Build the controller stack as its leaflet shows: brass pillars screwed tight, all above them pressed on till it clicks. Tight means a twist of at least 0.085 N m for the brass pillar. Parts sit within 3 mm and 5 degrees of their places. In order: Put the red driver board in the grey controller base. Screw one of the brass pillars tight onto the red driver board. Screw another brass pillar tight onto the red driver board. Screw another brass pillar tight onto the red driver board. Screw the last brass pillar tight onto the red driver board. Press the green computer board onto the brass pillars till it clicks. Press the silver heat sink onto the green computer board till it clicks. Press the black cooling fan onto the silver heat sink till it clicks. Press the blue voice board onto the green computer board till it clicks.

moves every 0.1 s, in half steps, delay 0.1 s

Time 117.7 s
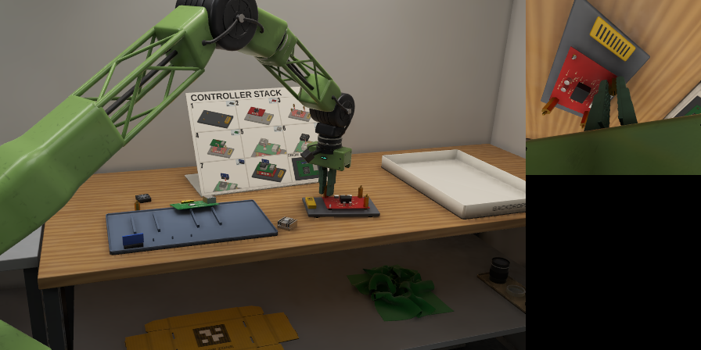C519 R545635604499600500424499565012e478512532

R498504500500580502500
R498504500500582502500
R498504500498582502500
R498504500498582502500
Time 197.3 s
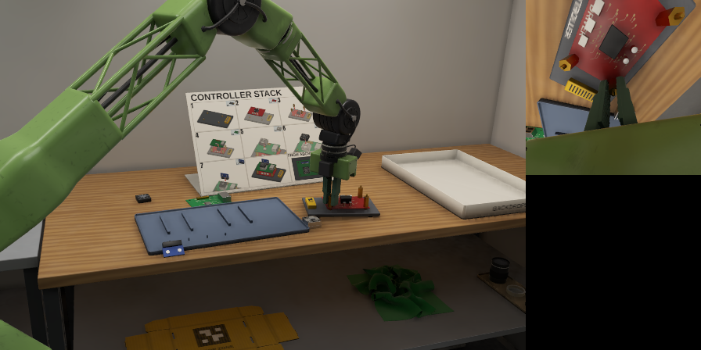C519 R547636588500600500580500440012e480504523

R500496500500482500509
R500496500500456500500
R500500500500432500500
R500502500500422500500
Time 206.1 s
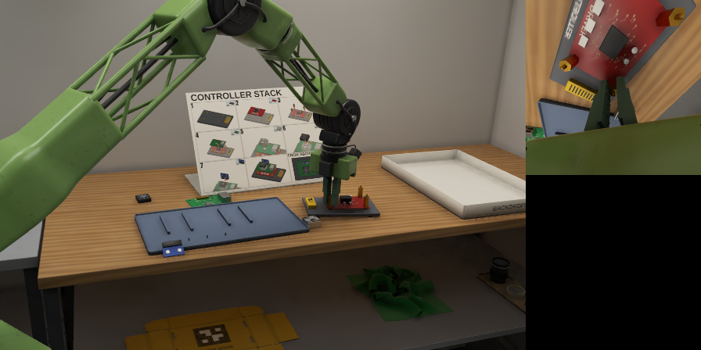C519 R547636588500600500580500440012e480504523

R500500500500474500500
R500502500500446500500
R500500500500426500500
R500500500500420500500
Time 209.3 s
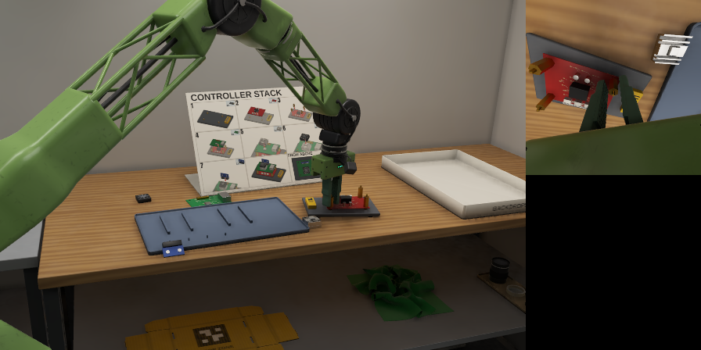C519 R547636588500600500427500432021e480504523

R500500500500420500500
R500500500500422500500
R500500500500448500500
R500500500500480500500
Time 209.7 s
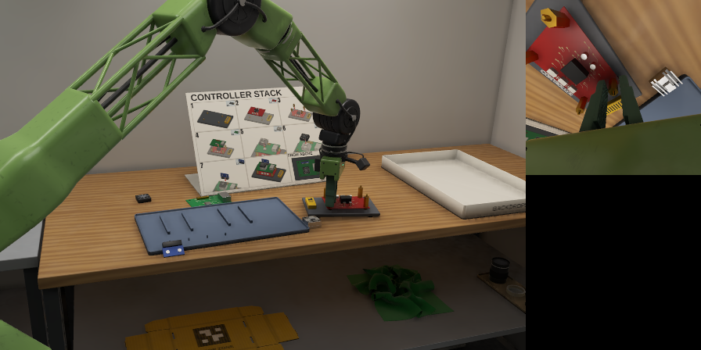C519 R547636588500600500479500402021e480504523

hold
hold
R500500500500508500486
R500500500500518500500
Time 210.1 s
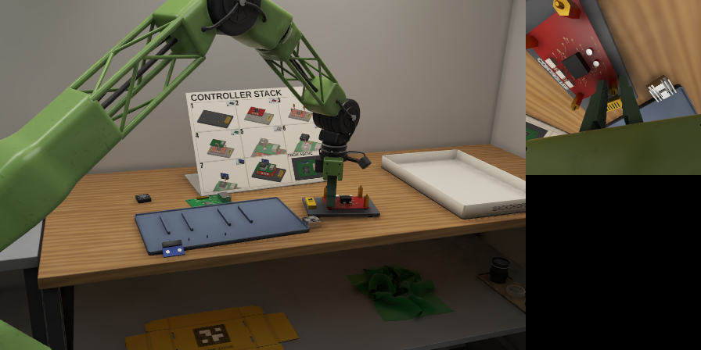C519 R547636588500600500488500401021e480504523

R500500500500544500500
R500500500500568500500
R500498500500576500500
R500498500500578500500
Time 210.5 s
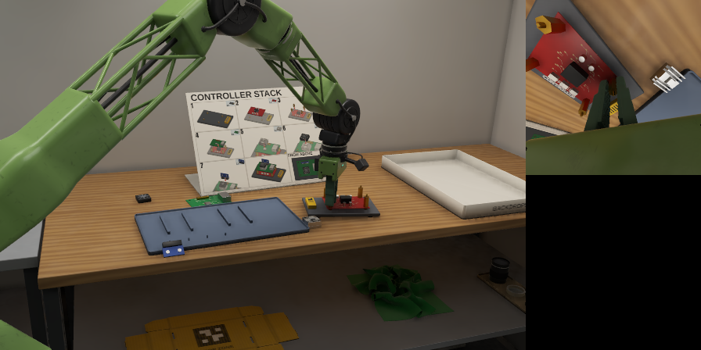C519 R547636588500600500458500409012e480504523

R500498500500580500500
R500498500500580500500
R500498500500578500500
R500498500500578500500
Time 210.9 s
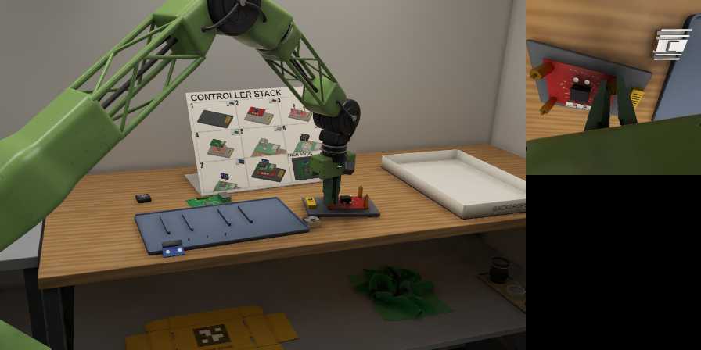C519 R547636588500600500413500450012e480504523

R500498500500578500500
R500498500500578500500
R500498500498580500500
R500498500498580500500
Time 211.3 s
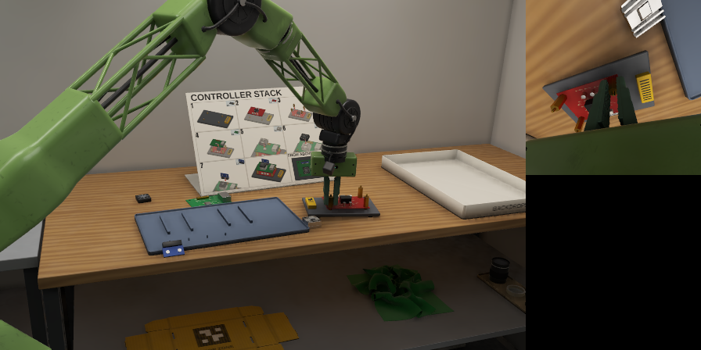C519 R547636588500600500400500508012e480504523

R500498500500578500500
R500498500500578500500
R500498500500578500500
R500498500500578500500
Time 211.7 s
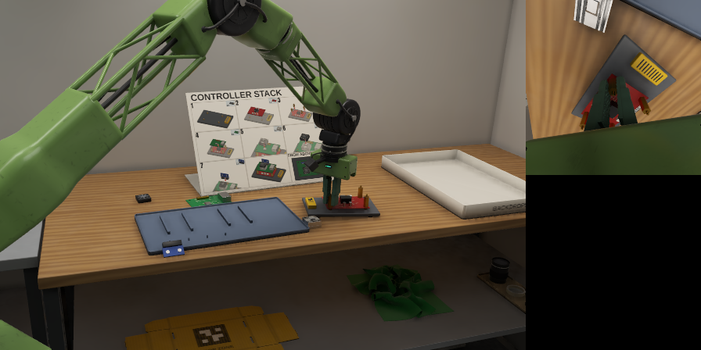C519 R547636588500600500423500564012e480504523

R500498500500580500500
R500498500500580500500
R500498500500578500500
R500498500500578500500
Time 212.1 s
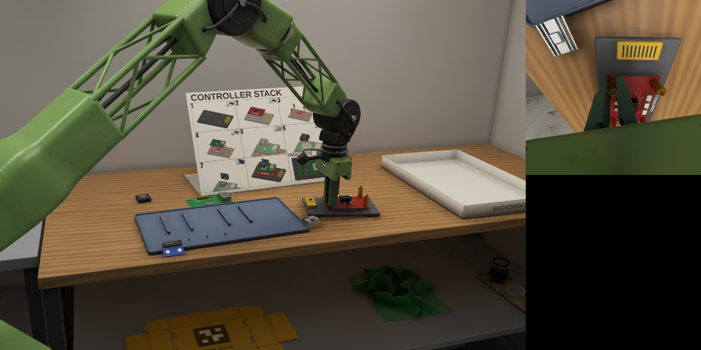C519 R547636588499600500473500596012e480504523

R500498500498578500500
R500498500498580500500
R500498500500580500500
R500498500500578500500
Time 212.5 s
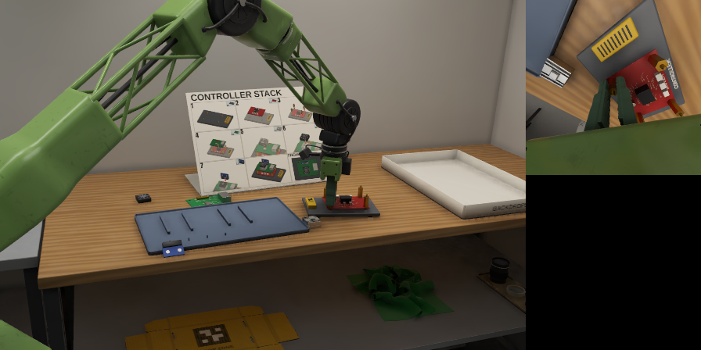C519 R547636588499600500533500594012e480504523

R500498500500578500500
R500498500500580500500
R500498500498580500500
R500498500498578500500
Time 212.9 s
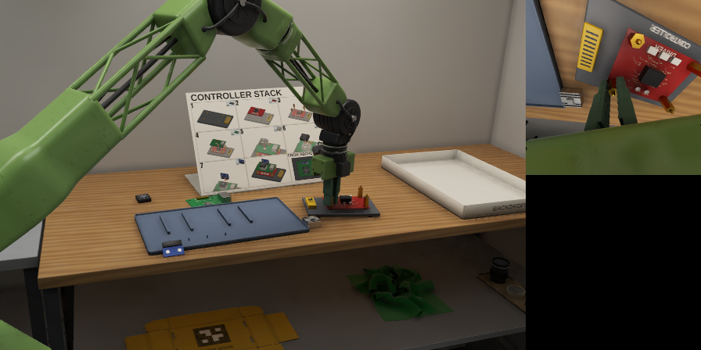C519 R547636588499600500581500558013e480504523

R500498500500578500500
R500498500500580500500
R500500500500570500500
R500500500500540500500
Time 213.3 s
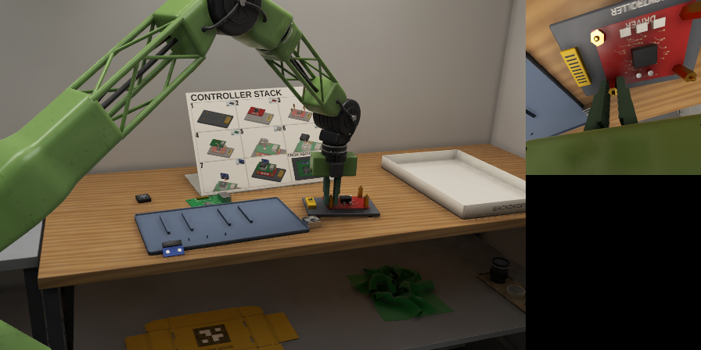C519 R547636588499600500600501502013e480504523

hold
hold
R500500500500500500527
hold
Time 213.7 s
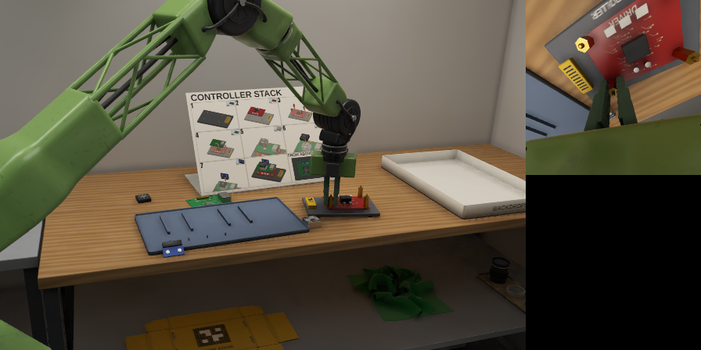C519 R547636588499600500599501484012e480504523

hold
hold
hold
hold
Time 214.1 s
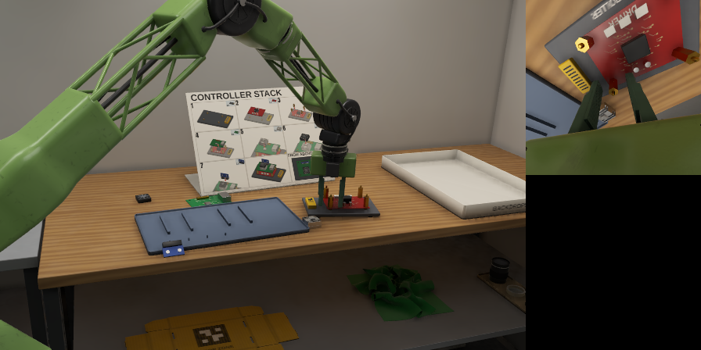C519 R547636588499600500599501484040e480504523

R500498500
R500478500
R498452500
R477434501505494503500
R445434507514486511500
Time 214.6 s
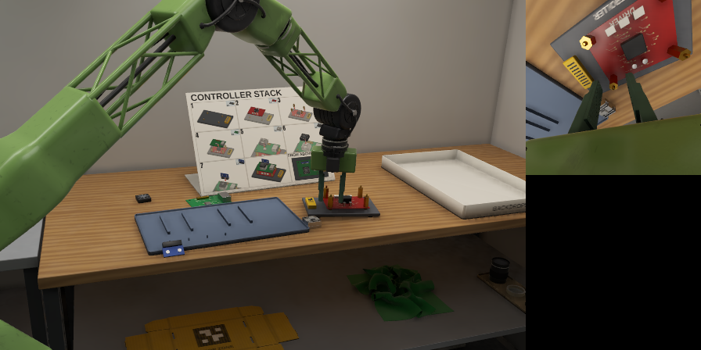C519 R546631588499600500599501484040e478502522

R410454510521478517500
R383482514528472520500
R370496515533470517500
R368498515534472513500
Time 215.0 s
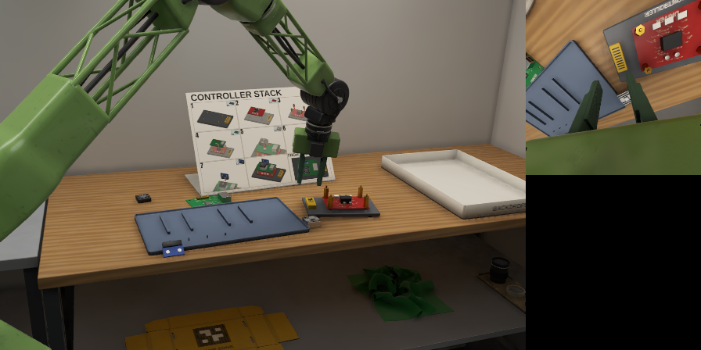C519 R528621590488598514599512501040e470489516

R368498515532474511500
R370500513529476506500
R373500512528480502500
R372500514525480497500
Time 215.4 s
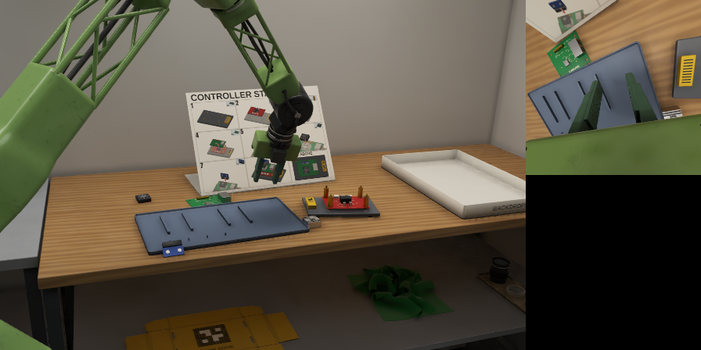C519 R500621593477591533596516524040e460480513

R378506515522482492500
R385514514518484492500
R417528513511488494500
R458542514505494497500
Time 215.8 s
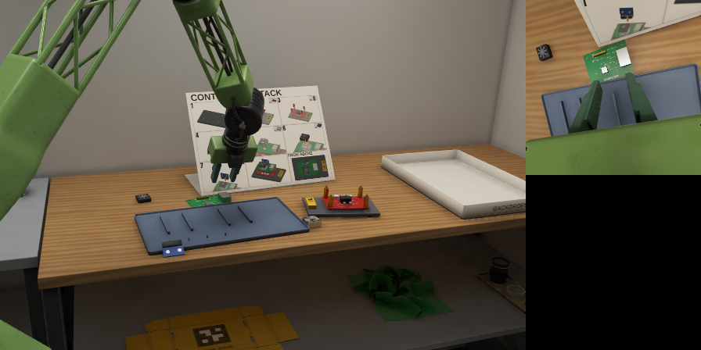C519 R473622596476586545592506539040e447473515

R486538509
R493514505502498500500
R498500500
hold
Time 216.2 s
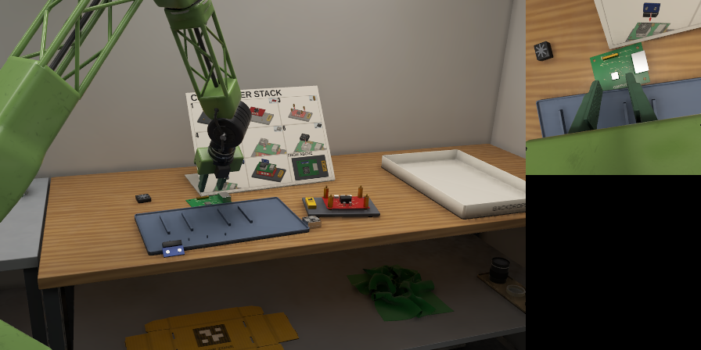C519 R467628598476585547591503542040e446476519

hold
hold
R514496511507500504500
R530490523515500505500
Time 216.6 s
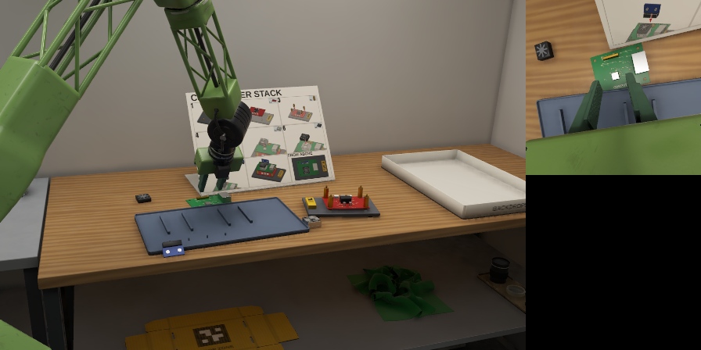C519 R467628599475584547591503542040e447476519

R543488530523498507500
R544488534527498508500
R533500529522500505500
R516512522514500501500
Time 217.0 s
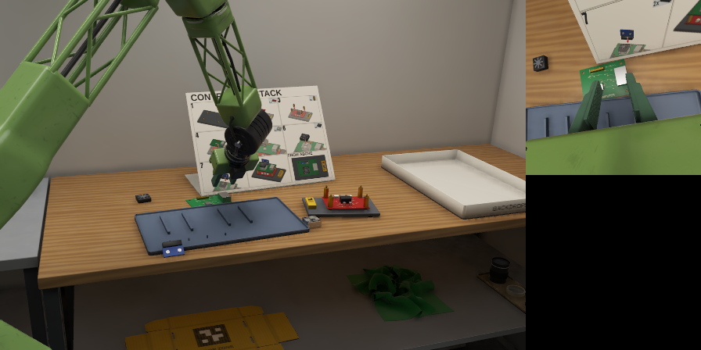C519 R476626605471574560590501543040e454481519

R506510511
hold
hold
hold
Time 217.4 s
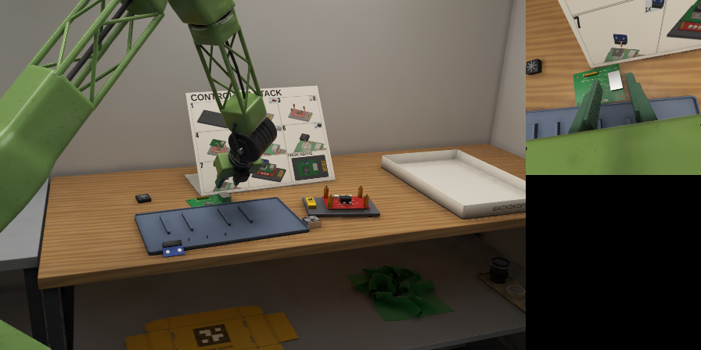C519 R477628607471571563590499543040e457484521

hold
hold
R496516507
R493534513
R493542515498500500500
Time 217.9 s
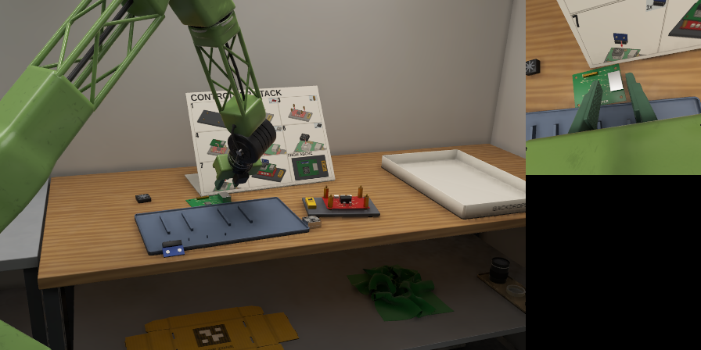C519 R477630608471571563590499543040e458485521

R493536513
R496530511
R496526509
R497512505
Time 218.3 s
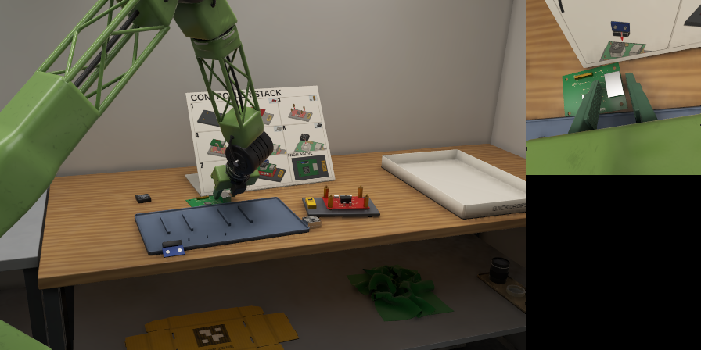C519 R475638611471572563590499543040e459490527

R500504502
hold
hold
R500500500500500500476
hold
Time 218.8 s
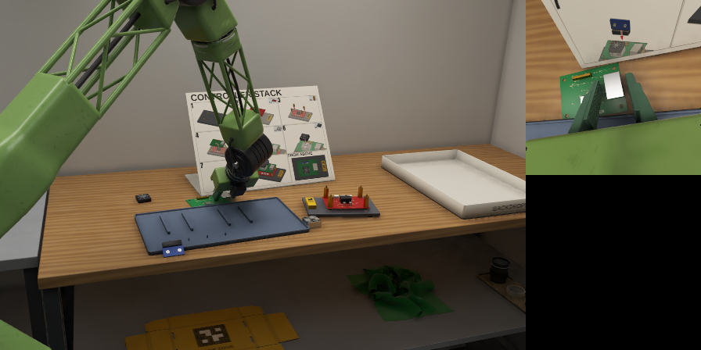C519 R475639611471572563590499543040e459492528

hold
hold
hold
hold
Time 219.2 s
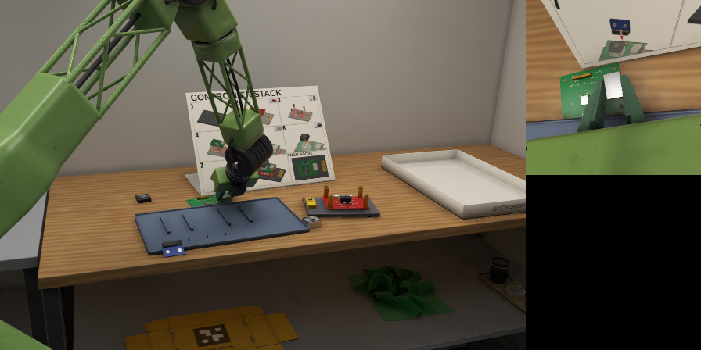C519 R475639611471572563590499543024e459492528

R500496500
R500470500504504501500
R502440500506510499500
R513418499502524498500
R529420496493538496500
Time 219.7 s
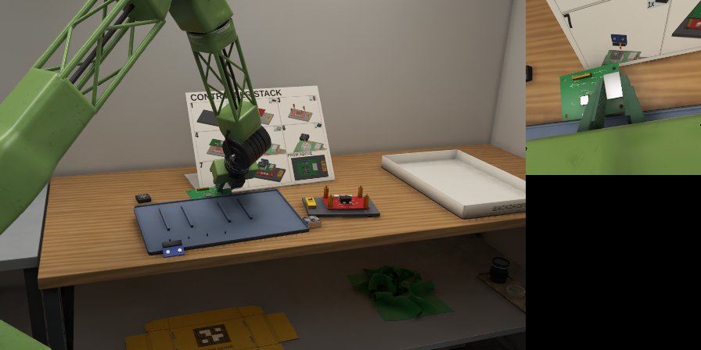C519 R476630611475570567593497538024e457487525

R549448490482556496500
R566480487474574497500
R573496485472582496500
R567498482474580497500
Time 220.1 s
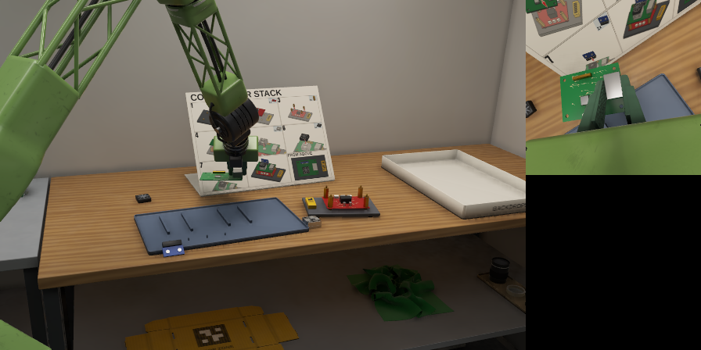C519 R488621609506580560600498492024e446476518

R552498486480564496500
R536500493488546498500
R528500494495536497500
R528498494495534497500
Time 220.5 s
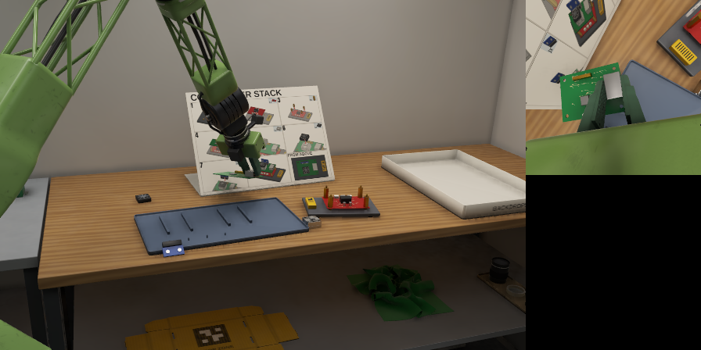C519 R498620606530586542587493451024e441474521

R528498494495534497500
R539498492495550495500
R553498489495570493500
R559498484494580491500
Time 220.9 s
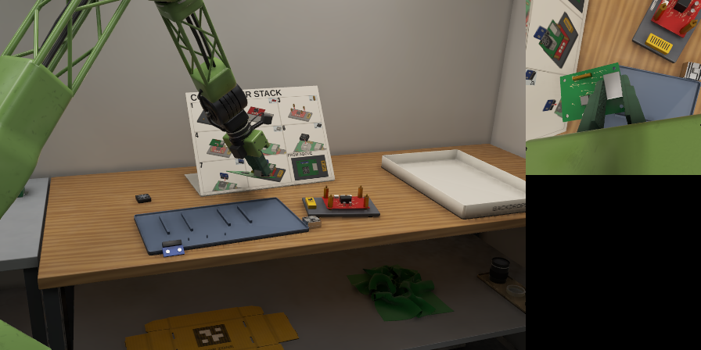C519 R506620605544586526565489425024e439476524

R559498482496584489500
R557496483499584487500
R557496483499582485500
R557498483499582485500
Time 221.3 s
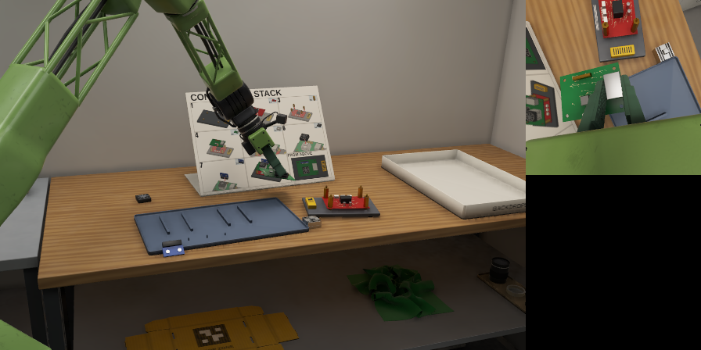C519 R518619601556582492508485401024e441485533

R556498485501582486500
R555498483501582484500
R553498483501582484500
R552500485501582486500
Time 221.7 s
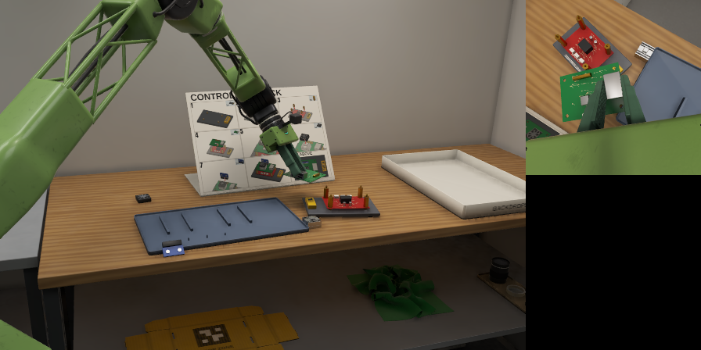C519 R530618597549577458447489416024e449499543

R554500485499584485500
R554500485499584487500
R554502485499580487500
R544510487498564491500
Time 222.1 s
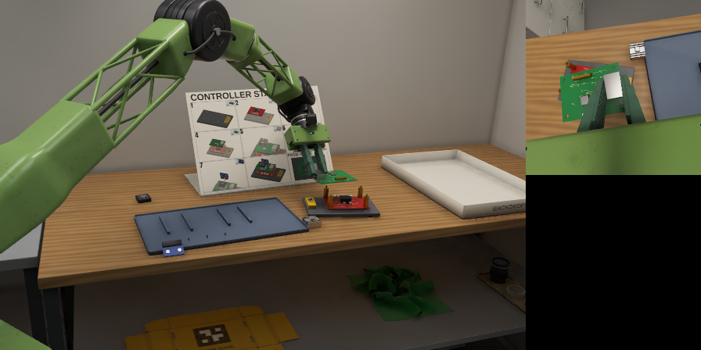C519 R541618594522573436407496464024e464520549

R530524492497544495500
R517520495497524497500
hold
hold
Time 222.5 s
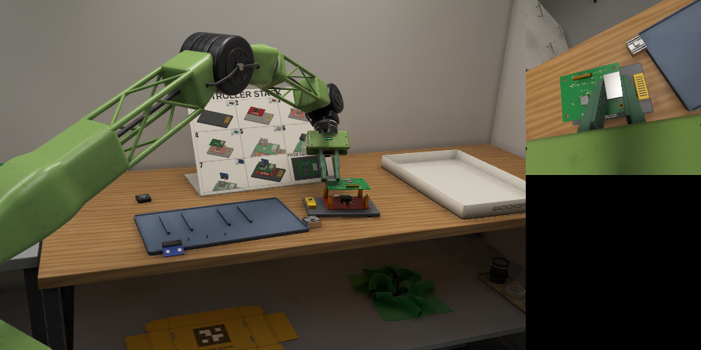C519 R547621592505571430400499492024e476537551

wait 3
R500500500
hold
hold
R500512500
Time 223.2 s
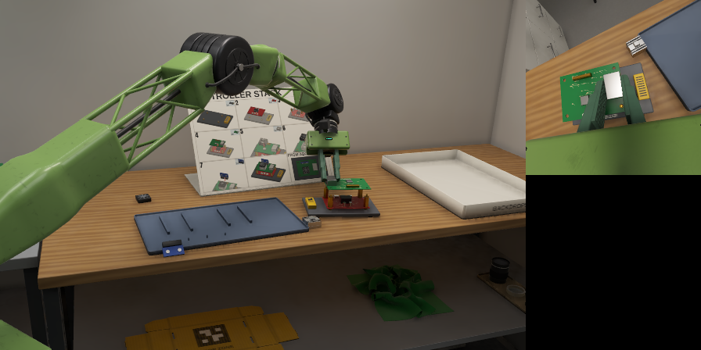C519 R547621592505571430400499492024e477538551

R502524500502500498500
R502526500
R500518500
R500516500
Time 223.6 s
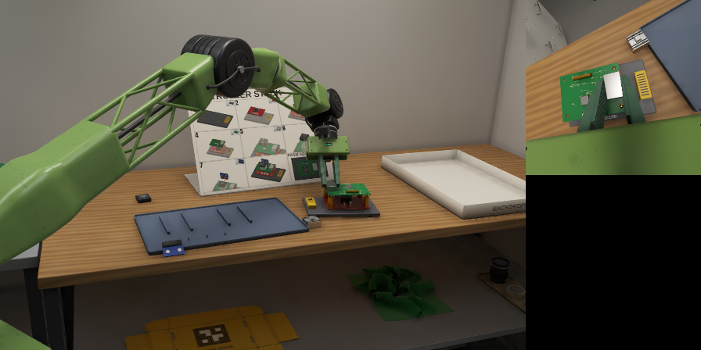C519 R547625592505572431400500492024e477539551

R500514500
R500510500
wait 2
R500504500
R500498500
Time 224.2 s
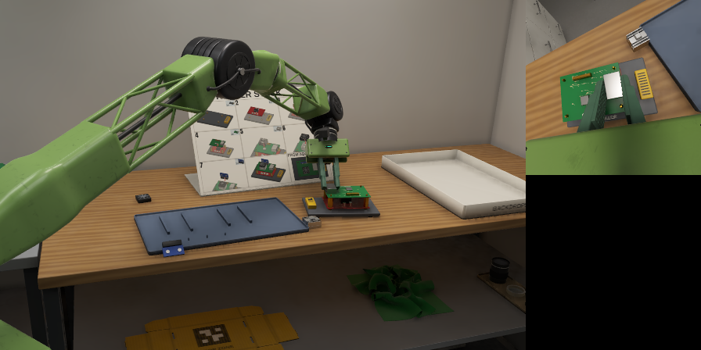C519 R547626592505572431400500492024e477540551

hold
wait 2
R498498500500500500526
hold
hold
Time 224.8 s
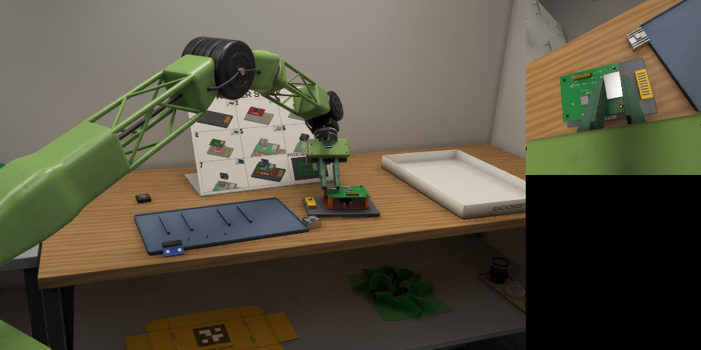C519 R547626592505572431400500492024e477540551

hold
hold
hold
R501490504
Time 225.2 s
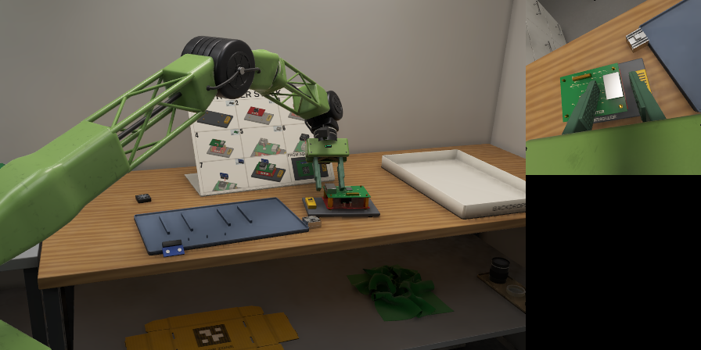C519 R547626592505572431400500492050e477540551

R499470512
R499458516
R498458518
R499470512
